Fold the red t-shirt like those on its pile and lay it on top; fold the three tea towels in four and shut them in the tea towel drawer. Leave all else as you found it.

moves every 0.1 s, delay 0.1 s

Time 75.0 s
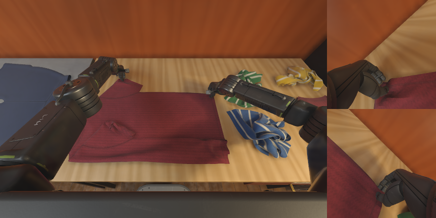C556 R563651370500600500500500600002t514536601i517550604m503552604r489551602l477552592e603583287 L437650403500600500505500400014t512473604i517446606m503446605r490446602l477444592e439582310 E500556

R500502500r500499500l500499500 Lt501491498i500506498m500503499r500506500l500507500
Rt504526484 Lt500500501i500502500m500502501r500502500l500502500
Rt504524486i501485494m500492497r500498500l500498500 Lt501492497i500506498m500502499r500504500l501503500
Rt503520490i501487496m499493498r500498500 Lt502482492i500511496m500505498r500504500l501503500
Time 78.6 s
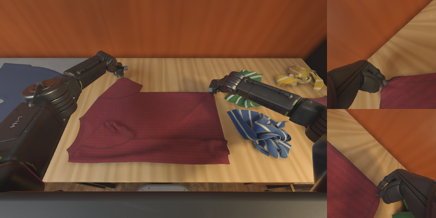C556 R563645369500600500500500600000t514540602i519551606m502547604r489543603l477545592e605581285 L437644401500600500505500400000t512449596i518462602m504457603r489459603l477457592e423579307 E500556

L500498498t501505504i501500498m499501500
L500498497t500512507i502496500m500498501
Ri497474487 Lt499514507i500495501m500498501
hold
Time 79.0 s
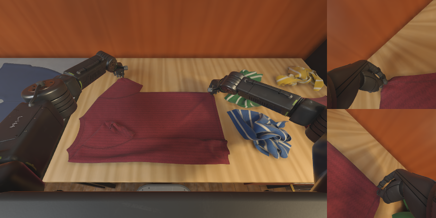C556 R563645369500600500500500600000t514541601i519551606m501546604r489543602l477544592e605581285 L437644401500600500505500400000t512451599i520459602m503457604r489458603l477457592e423579307 E500556

Lt499512505
Lt498512504i501499501
hold
Lm501500501
hold
Lm500499500
L499499497t497511503i501500500r500499500l500499500
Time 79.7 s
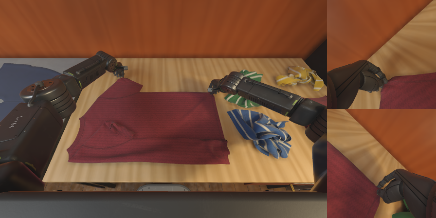C556 R563645369500600500500500600000t514541601i519551606m501546604r489542602l477544592e605581285 L437644401500600500505500400000t513454601i520458603m503458605r489458603l477457592e422579306 E500556

L498498496t496514503i502496501m500496500r500496500l499496500
Lt496518504i502493502m500494501r500493500l501496499
L498498495t496522504i501486502m500490501r500490500l500490500
L497499495t496518504i501491501m500493501r500494500l500495500
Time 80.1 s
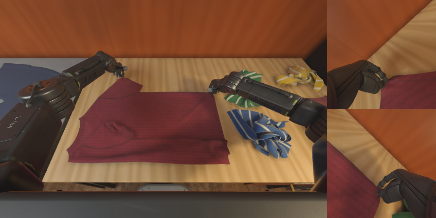C556 R563645369500600500500500600000t514541601i519551606m501546604r489542602l477544592e605581285 L437644400500600500505500400000t511462603i522454604m503454605r489453602l477453592e421579306 E500556

L497499495t499513501i500491500m500491500r500492500l500493500
L497499495t501505500i499497500m500496500r500496500l500495500
L498500496t502507500i499493501m500492500r500492500l500492500
L498501496t502503500i498497501m500497500r500496500
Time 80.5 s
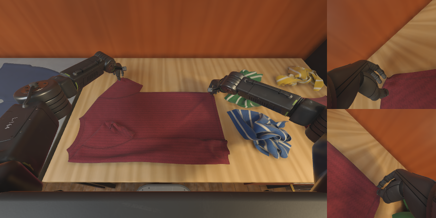C556 R563645369500600500500500600000t514541601i519551606m501546604r489542602l477544592e605581285 L436644399500600500505500400021t509478605i522444604m503445605r489445602l477444592e419579305 E500556

L499503496t502506500i499493500m500493500r500493500l500492500
L499504497t501503500i498497500m500496500r500496500l500496500
L499506497t501505500i498495500m500494500r500494500l500494500
L499508498
